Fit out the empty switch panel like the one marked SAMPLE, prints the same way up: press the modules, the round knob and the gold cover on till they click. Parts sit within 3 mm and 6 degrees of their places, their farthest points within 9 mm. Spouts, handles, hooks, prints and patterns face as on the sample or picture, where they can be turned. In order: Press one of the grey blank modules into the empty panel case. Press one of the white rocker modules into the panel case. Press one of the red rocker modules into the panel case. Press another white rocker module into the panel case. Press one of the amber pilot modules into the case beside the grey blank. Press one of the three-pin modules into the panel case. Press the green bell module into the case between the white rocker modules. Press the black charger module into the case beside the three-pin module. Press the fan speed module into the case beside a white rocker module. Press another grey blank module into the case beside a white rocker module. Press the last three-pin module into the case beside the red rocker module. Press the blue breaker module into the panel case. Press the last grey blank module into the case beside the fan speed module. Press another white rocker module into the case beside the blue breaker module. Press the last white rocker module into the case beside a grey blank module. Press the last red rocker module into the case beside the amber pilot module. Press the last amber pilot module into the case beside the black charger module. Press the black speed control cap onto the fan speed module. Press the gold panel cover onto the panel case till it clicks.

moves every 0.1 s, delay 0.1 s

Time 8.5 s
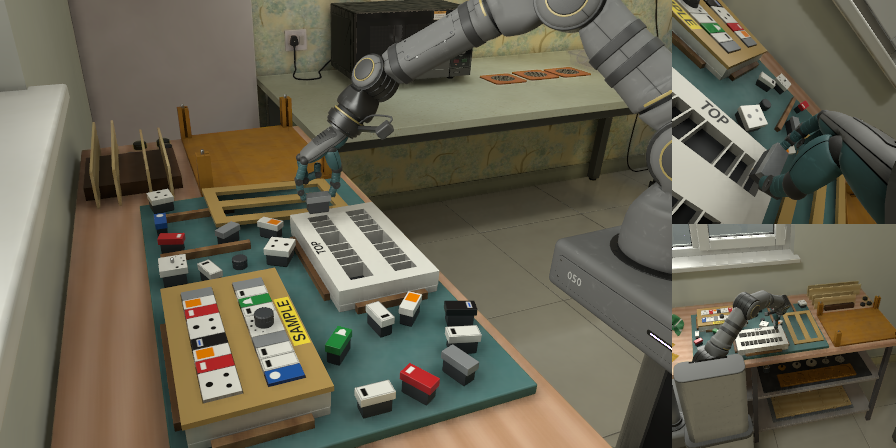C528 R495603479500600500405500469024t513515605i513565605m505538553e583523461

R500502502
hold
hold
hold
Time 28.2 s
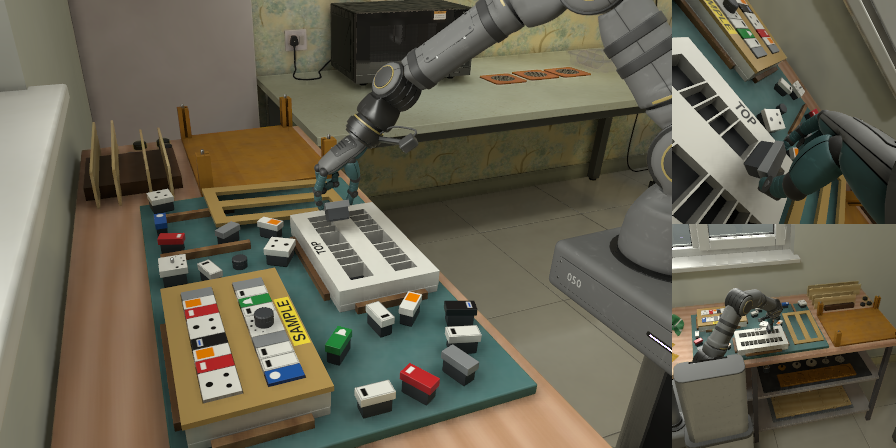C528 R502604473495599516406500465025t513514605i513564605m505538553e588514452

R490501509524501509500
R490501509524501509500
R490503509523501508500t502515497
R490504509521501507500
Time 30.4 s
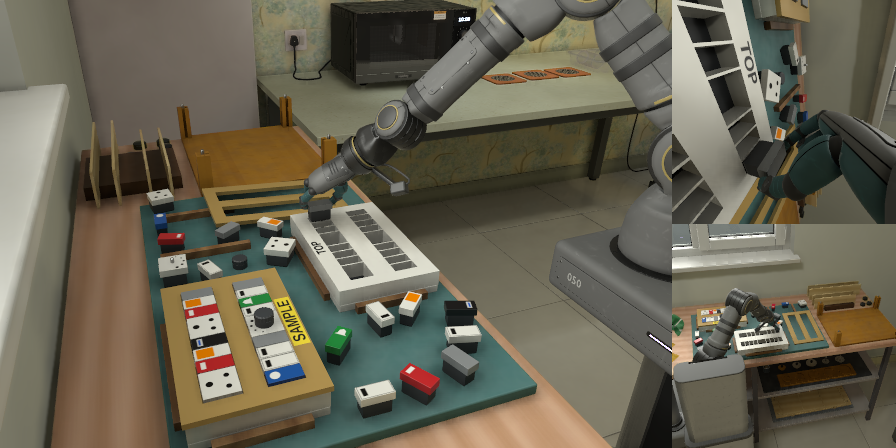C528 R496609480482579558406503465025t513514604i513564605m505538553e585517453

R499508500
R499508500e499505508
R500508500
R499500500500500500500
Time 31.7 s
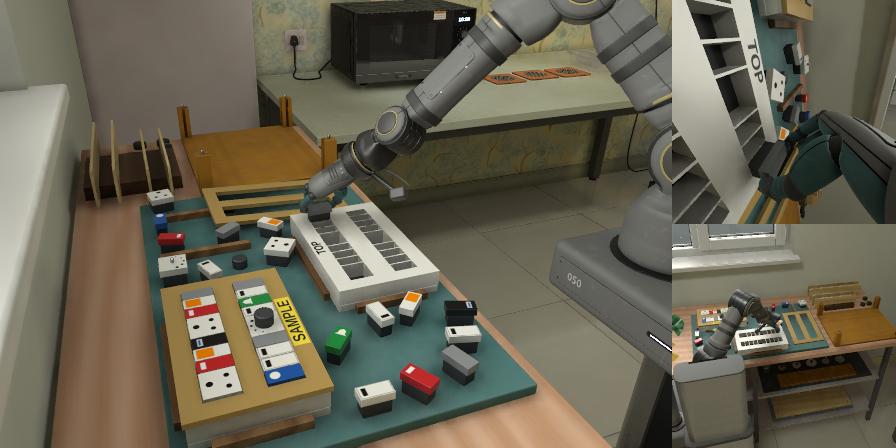C528 R495610480481579558406503465025t512513604i512564605m505538553e585518455

Rt500498500i501502500
Rt500498500i500502500
Rt500497500i500503500
hold
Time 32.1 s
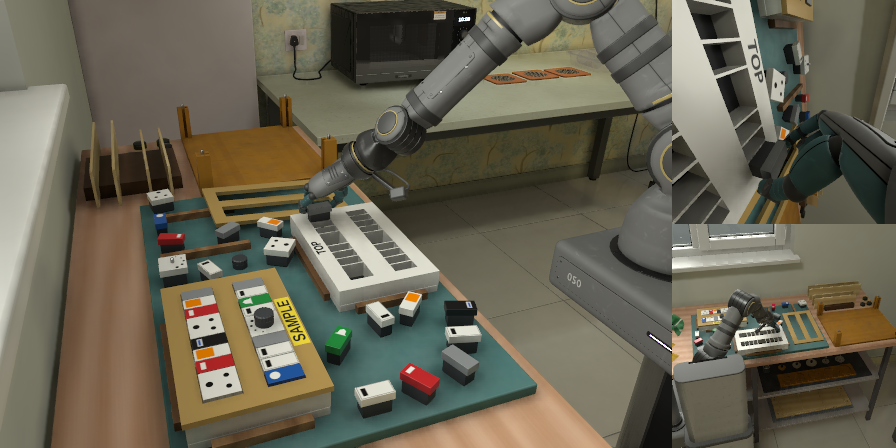C528 R495610480481579558406503465030t512511604i513568605m505538553e585518455

hold
hold
hold
R500499500499500499500
R500499500497500499500
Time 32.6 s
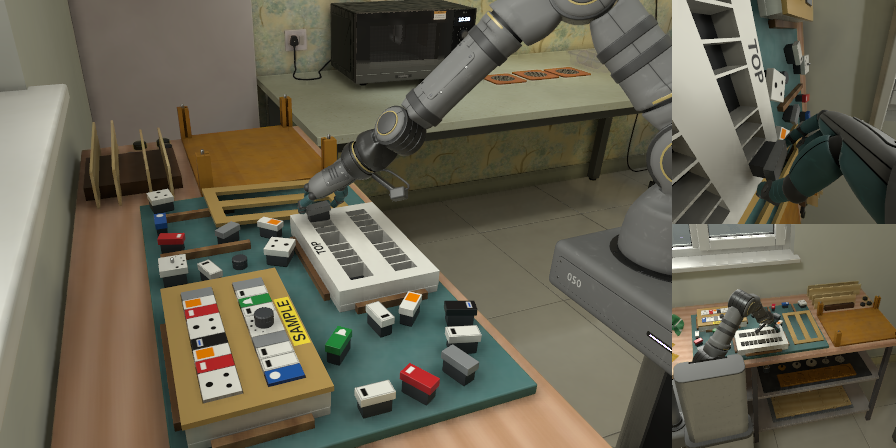C528 R495610480481579558406503465032t512509604i513569605m505538553e585518455

R500498500494500498500
R500497501490500497500m500500501
R499496502486500495500t501500500m500499504
R499494502481501494500m500499506
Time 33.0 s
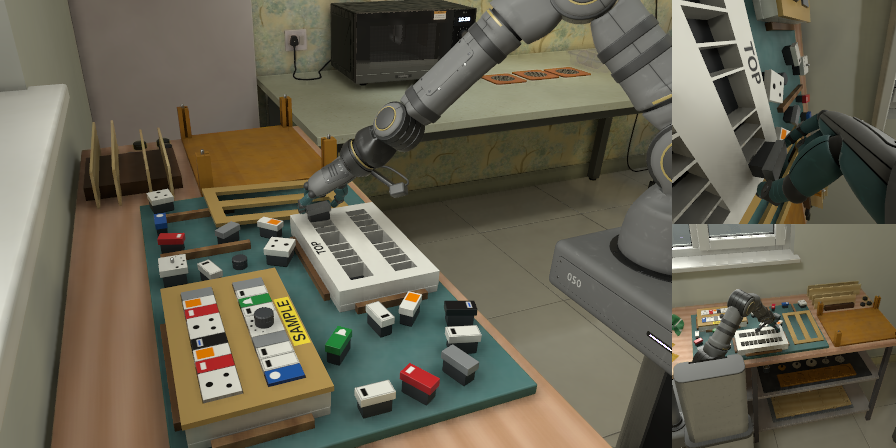C528 R496610480483584552406503465032t512509604i513569605m505538553e585517454

R499493502478501493500m500499506
R499492502476501493500m500500505
R500493503476501493500
R499493503476501493500m500500502
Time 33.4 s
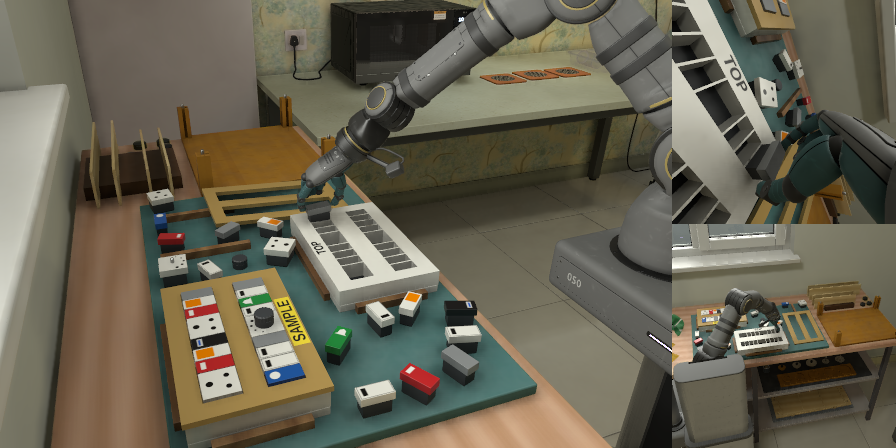C528 R495608480490595531406502465031t513509604i513569605m505536560e582518452

R500494503478501493500
R500495503480500494500m500500501
R500496502485500495500
R500497501489500497500
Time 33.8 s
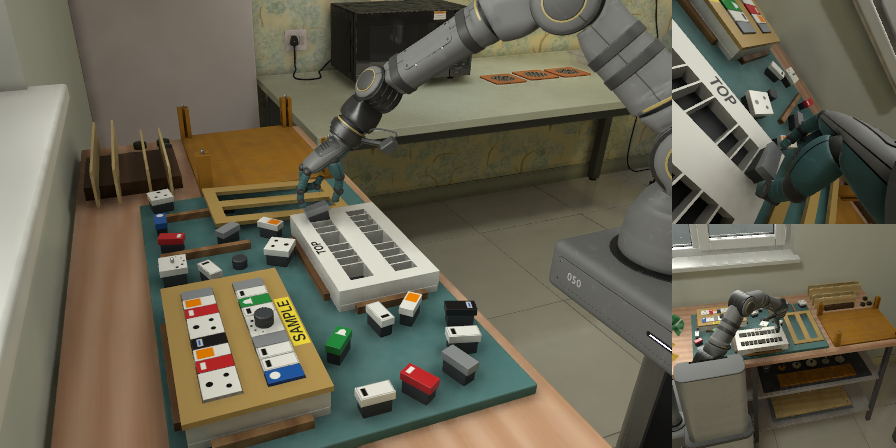C528 R496606480498600508406501466031t513509604i513569605m505536562e580522455

R500498500494500498500
hold
hold
hold
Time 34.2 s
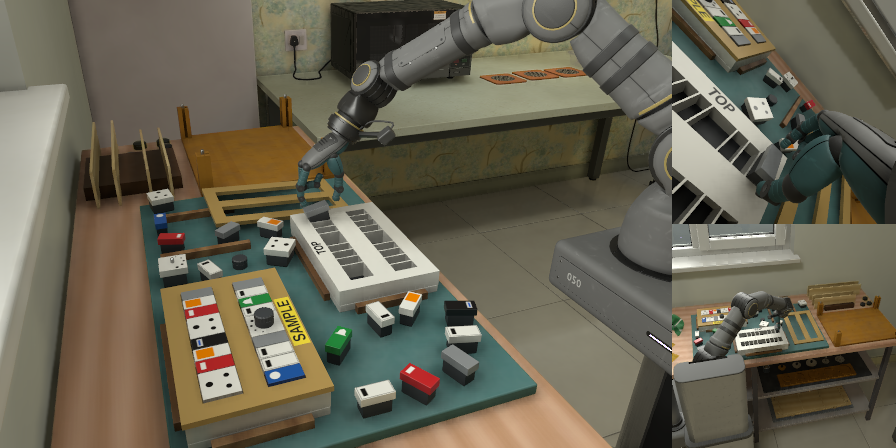C528 R496606480500600500406501466031t513509604i513569605m505537562e579524456

Rt500501500
R499498500t500507500i500494500
R497496500499500501500t500512500i500488500
R496495500t500512500i500488500
R496496499t500503500i500497500
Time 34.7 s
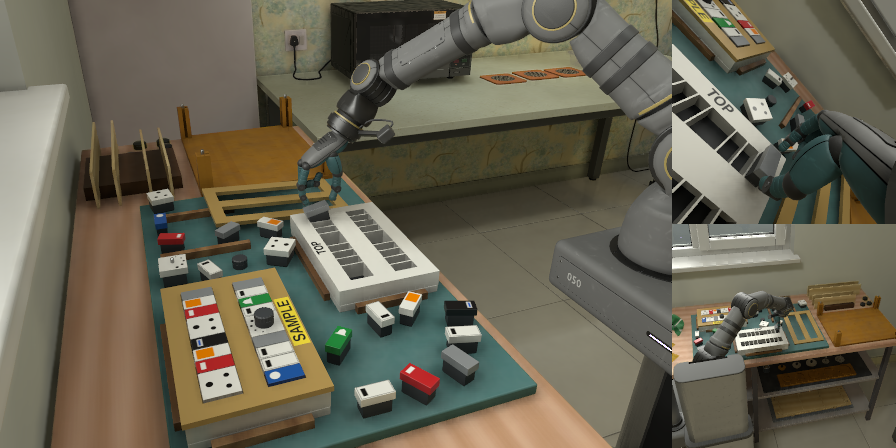C528 R495605480500600500406500466017t513518604i513560606m505537562e579524457

Rt501508498i501493498m500500498
R497499499t500502500i500498500m500500501
R498500499t500501500i500496500m500500501
Rt500505499i500493499m500500499
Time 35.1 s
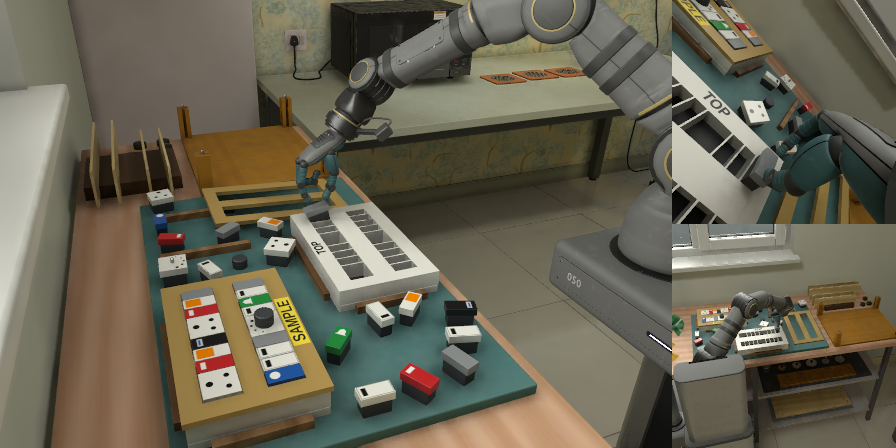C528 R494605480500600499406499466011t513522604i513556605m505536562e579524456

Rt500499500i499500500m500500501
Rt500500501
Rm500500501
hold
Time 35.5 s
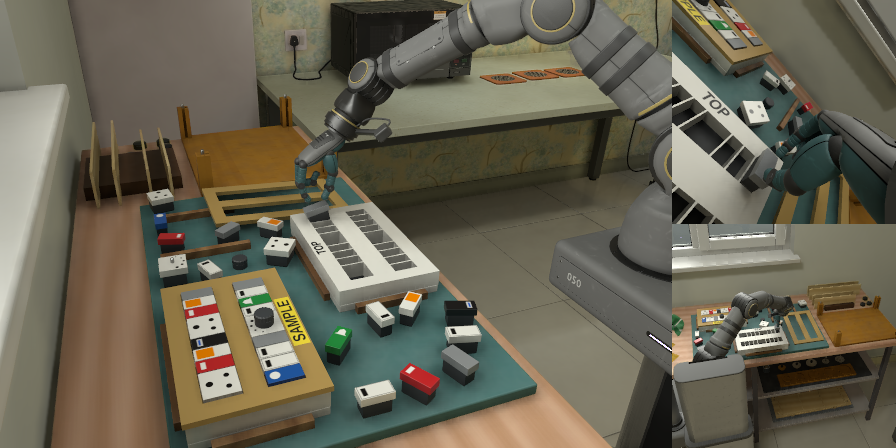C528 R494605480500600499406499466011t513523605i513555605m505536563e579524456

Ri500501500
hold
R500501500
R500503499501501499500
R500505500
R501506500
R502506501
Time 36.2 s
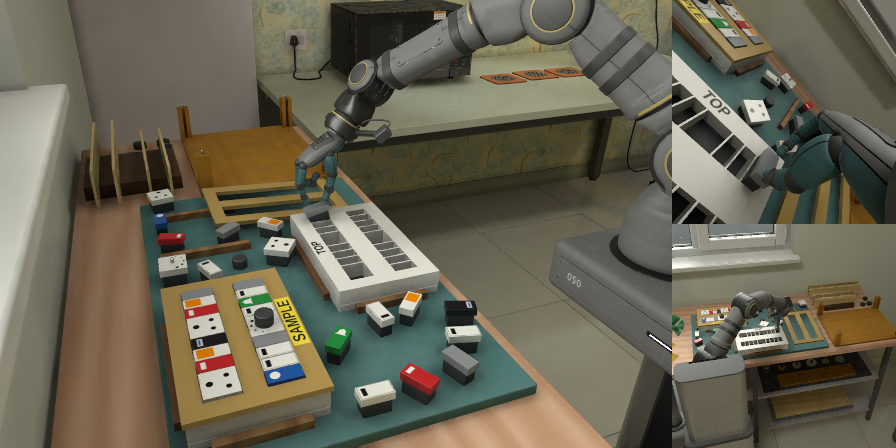C528 R494606480500600500406500466011t513522605i513556605m505537563e579524456

R503506500
R502507500t500501499
R502507500t500502499
R501509500t500503499
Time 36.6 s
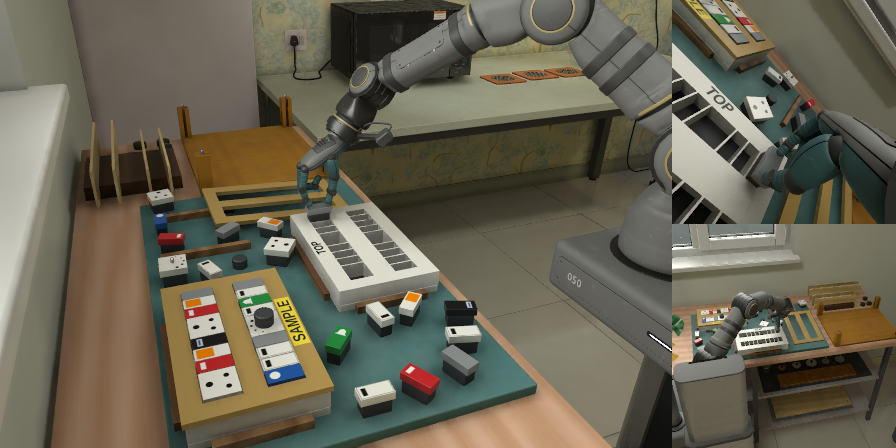C528 R495607480500600500406500467013t512521605i513556605m505537563e579524457

R501510500
R500511500
R500509500t501505499i501495499m500500499
R500509500t501509498i501492498m500500497
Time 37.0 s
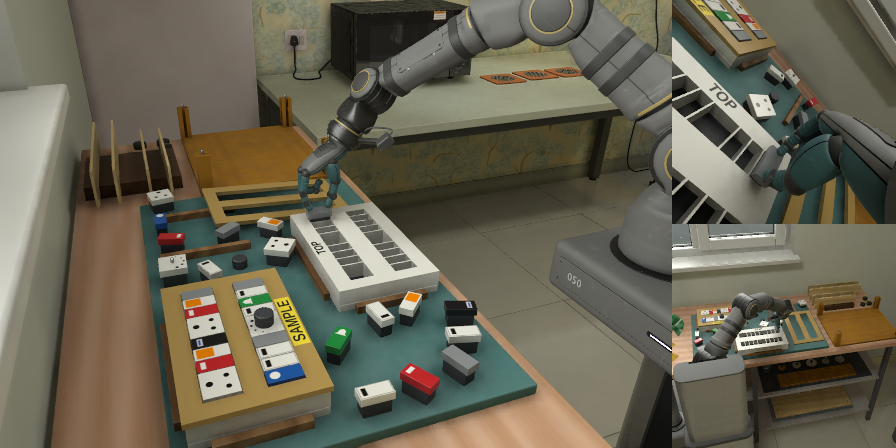C528 R495609480500600500406500467011t513523604i513556605m505537563e578525457

Rt501511497i501490497
R499500500500500500500t501509498m500500497
Rt500506499m500500497
hold
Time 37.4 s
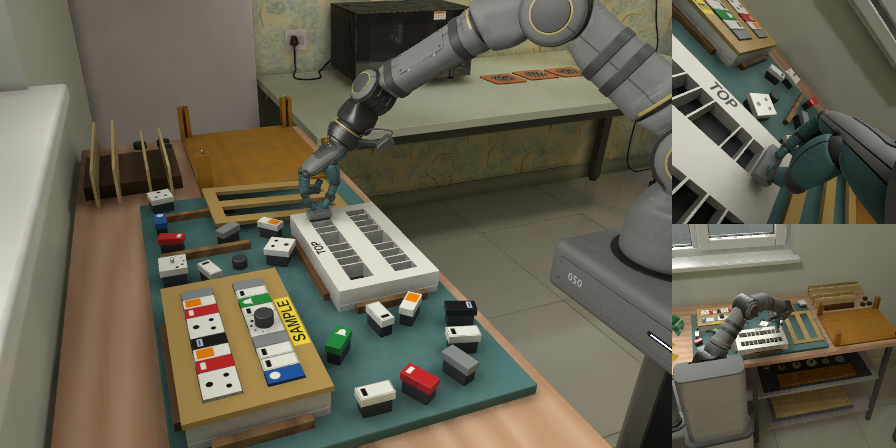C528 R496609480500600500406500467000t514530602i514548603m505537559e578525457

R499499499m500500497
Ri500499501
Rm500500497
Rt500494502i499508503m500500502
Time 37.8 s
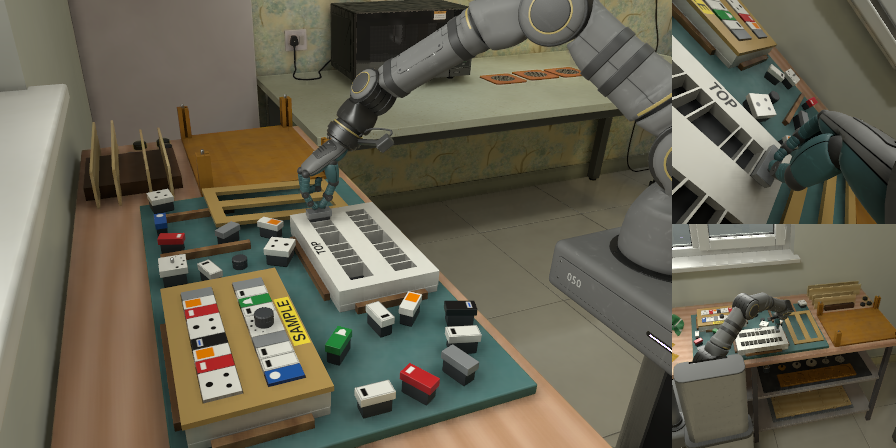C528 R495609480500600500406500467000t513533602i514546603m505537556e579525457

R501500500500499500500t499498502i499503502m500500507
R501502500t499499502i499501502
R501504500t500502501
R501507500500499499500t500501500i500499500
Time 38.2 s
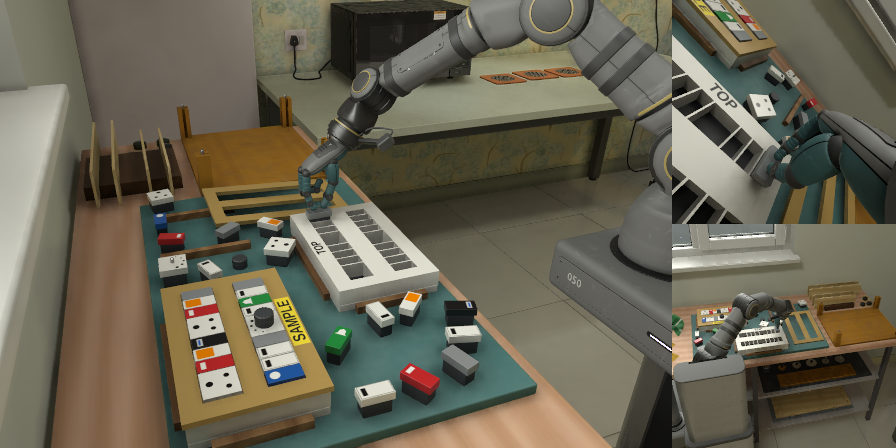C528 R495609480500600500406500466000t513531604i513549606m505536562e579525457

R501509500t500507498i501493498m500500499
R501511501t501513495i502487495m500500497
R501512501t501515495i503485494
R502513501t501510496m500500497
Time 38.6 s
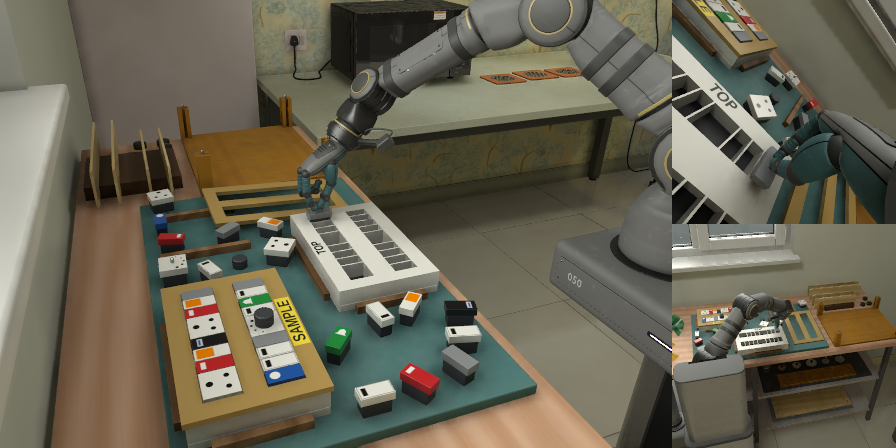C528 R495609480499600500406499465000t513538602i514546605m505537560e578526458

R503513501i502488495m500500497
hold
Rm500500497
hold
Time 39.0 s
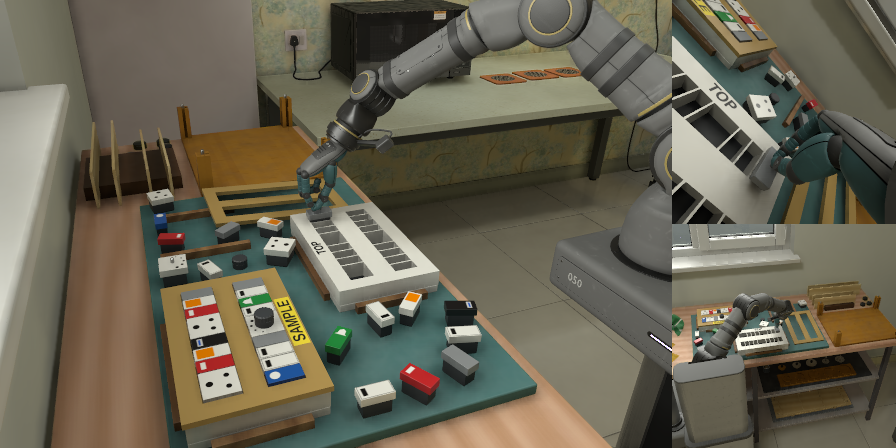C528 R495609480499600500406499465000t513538602i514546604m506537557e578526458

R499500500500500500500m500500497
Rt501507497
Rt501506497i502489496m500500498
Rm500501498
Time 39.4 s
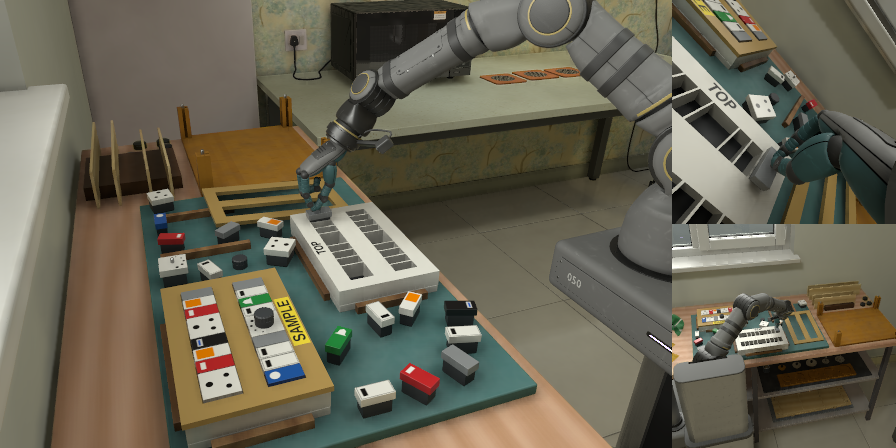C528 R494609480499600500406499465000t513537602i514545604m506537553e579526458

Ri502490496
R501499501500500499500t501505497i502492497
R503497501t500497499i500500499m500500502
R503496501500501498500t500488501i499509501m500499506
Rt499485502i498513502m500498507
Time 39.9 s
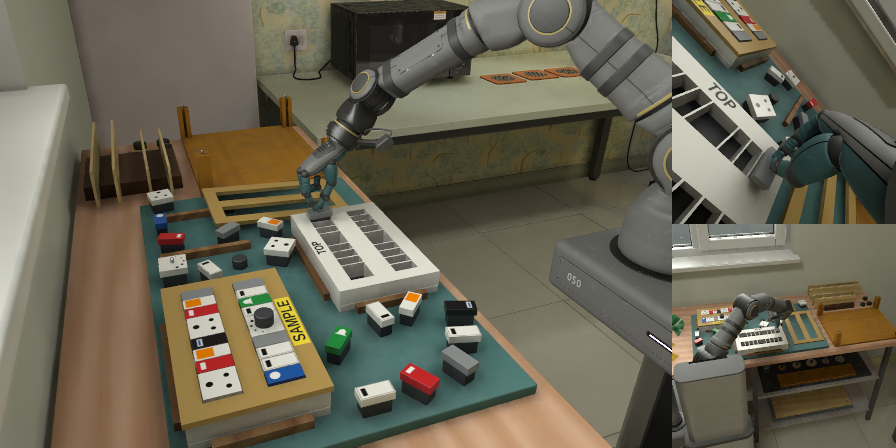C528 R495609480500600500406499466000t513534602i514546604m506537555e579525458

R501499500m500500504
R500503500m500500502
R500507500t500498500m500500502
R500512500m500500502
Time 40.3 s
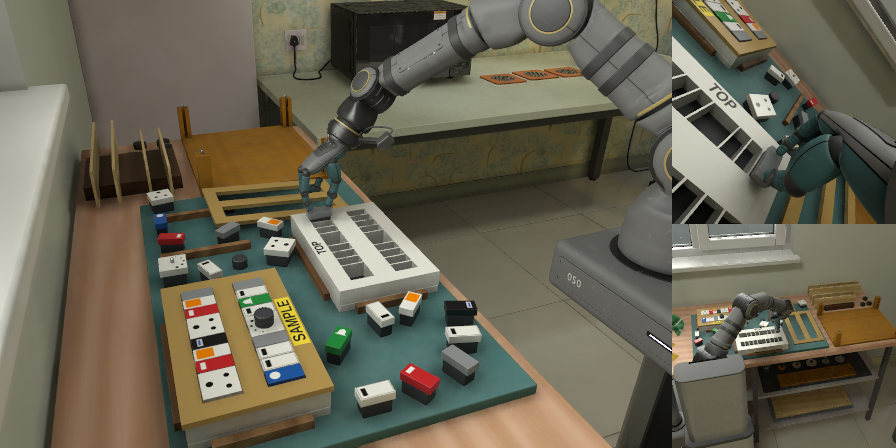C528 R495609480500600500406500466013t512522604i513557606m506537560e579525457

R500515499t501501501
R500518500t501499501i500499500m500500502
R500518500t500504500i500494499m500500501
Rt501509498i501489497m500500498
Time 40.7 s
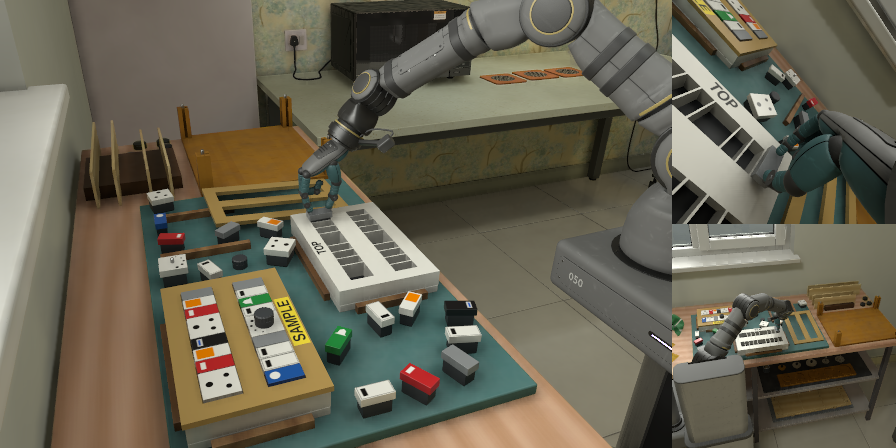C528 R495610480500600500406500466013t512521604i513556606m506536562e578526458

R501510500t502513497i502486496
R501503501t501511497i502488496m500500497
R503499501t500505499i501490497m500500497
R503498501t499492502i499505501m500500502
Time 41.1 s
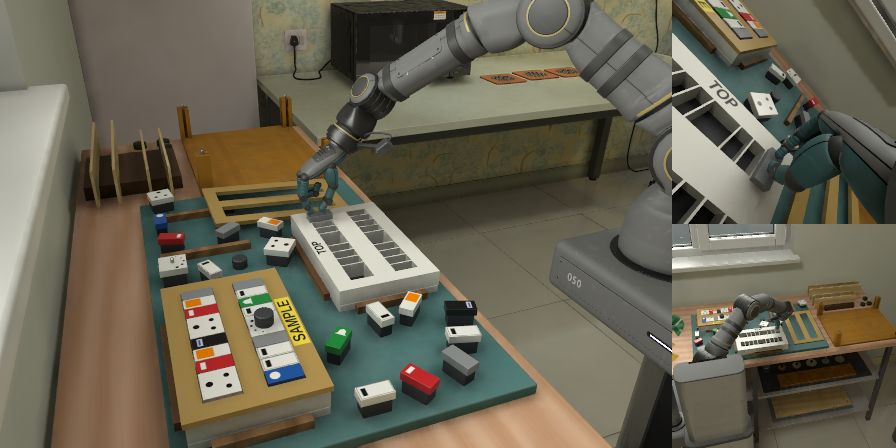C528 R495611480500600500406500466000t514533602i514546603m506537559e578526458

Rt499491503i498511503m500500502
Ri499509502
Ri500503501m499500502
hold
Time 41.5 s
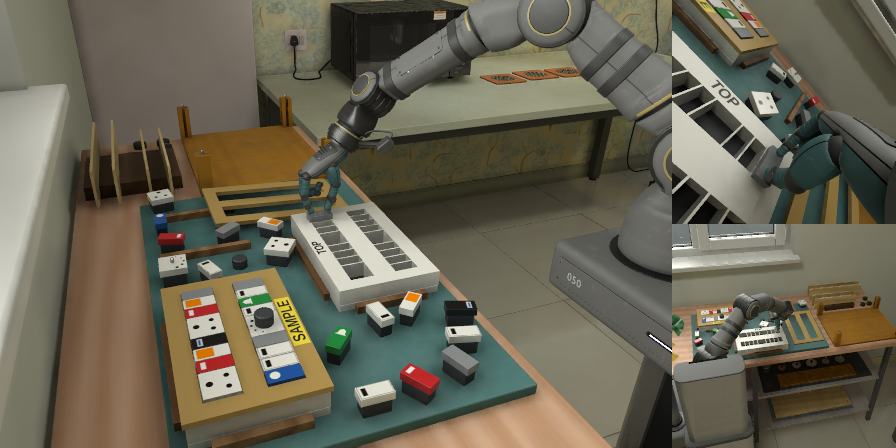C528 R496610480500600500406500466010t513524604i513556605m505536562e578526458

Rt500497500i500502500
R500497499t500494500i500505500m500500501
R500493498500501500500t500495500
R501491491500505500500
R503490482500509500500
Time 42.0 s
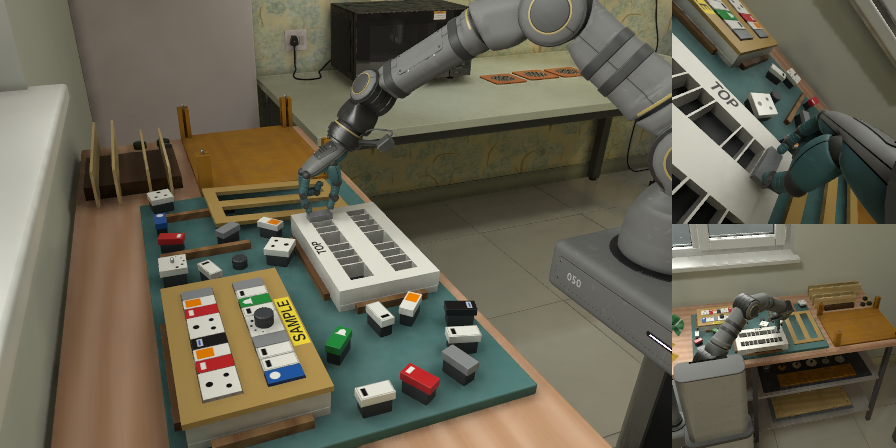C528 R496609480500600500405500467017t512519604i513560605m505536563e579524457

R505492467500515500500
R507494455500519500500
R508497445500523500500
R510499441501524500500
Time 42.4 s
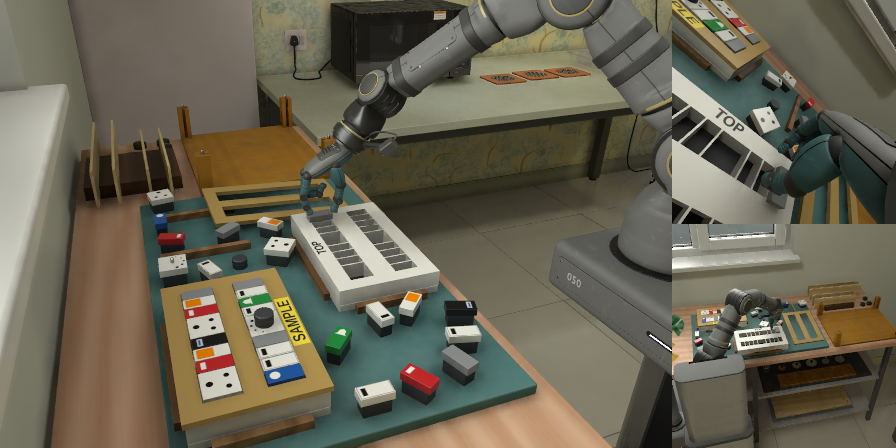C528 R498607468500600500401500486017t512519604i513560605m505536563e583516448

R510500440500525500500
R511500440500525500500
R510500443500525500500
R509500445500524500500
